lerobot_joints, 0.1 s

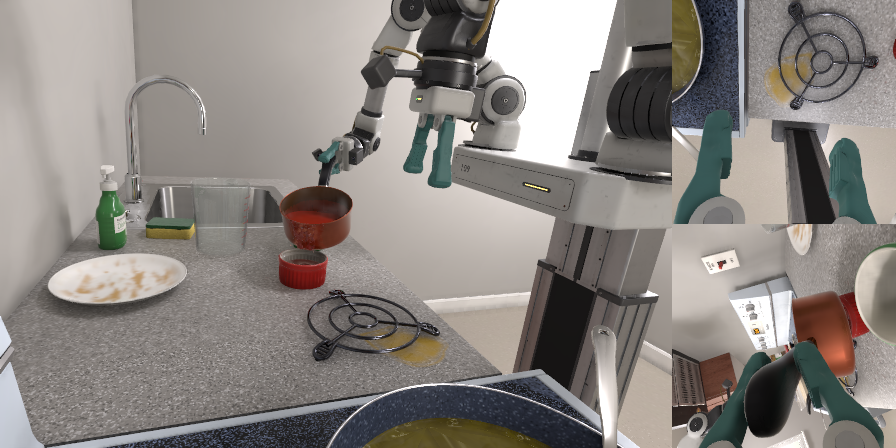R joints 17 43 -21 129 -76 -86 102, 433 -236 1100, 72 65 -26, -17 -20 -97, 16. L joints 5 16 0 112 2 50 -15, 446 200 1161, 5 -3 -100, -17 -99 2, 72. Torso joints 818. Camera 700 617 1221, -32 -91 -27, -95 31 8
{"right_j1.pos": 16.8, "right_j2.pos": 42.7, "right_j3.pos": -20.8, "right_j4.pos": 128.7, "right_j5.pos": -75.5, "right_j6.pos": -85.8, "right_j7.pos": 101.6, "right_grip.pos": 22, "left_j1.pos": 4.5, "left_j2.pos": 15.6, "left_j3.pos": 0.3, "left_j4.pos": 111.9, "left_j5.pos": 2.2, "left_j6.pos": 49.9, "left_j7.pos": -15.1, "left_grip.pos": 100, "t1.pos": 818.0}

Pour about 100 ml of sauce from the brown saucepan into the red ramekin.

{"right_j1.pos": 19.3, "right_j2.pos": 46.9, "right_j3.pos": -19.3, "right_j4.pos": 126.8, "right_j5.pos": -75.2, "right_j6.pos": -90.3, "right_j7.pos": 100.4, "right_grip.pos": 1, "left_j1.pos": 4.5, "left_j2.pos": 15.6, "left_j3.pos": 0.3, "left_j4.pos": 112.0, "left_j5.pos": 2.2, "left_j6.pos": 49.8, "left_j7.pos": -15.1, "left_grip.pos": 100, "t1.pos": 818.2}
